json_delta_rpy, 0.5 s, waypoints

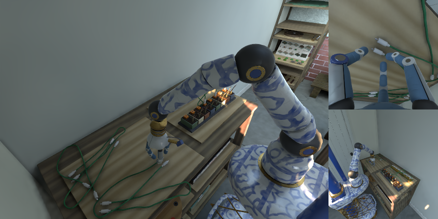R 460 279 892, 0 9 -100, 3 100 9, 36, tips 0 -47 147, 13 8 147, -13 8 147. Base. Camera 99 584 1537, 55 -55 -63, -72 -69 -3

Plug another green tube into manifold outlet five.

{"arm": {"position": {"x": 1.7, "y": 14.3, "z": -15.1}, "rotation": {"roll": -3.4, "pitch": -0.3, "yaw": -1.9}, "thumb": {"thumb_x": 0.0, "thumb_y": -0.2, "thumb_z": 0.0}, "index": {"index_x": -0.1, "index_y": -0.1, "index_z": 0.0}, "middle": {"middle_x": 0.2, "middle_y": 0.0, "middle_z": 0.0}}, "base": {"forward": 0.0, "left": 0.3, "turn_left": 0.0}}
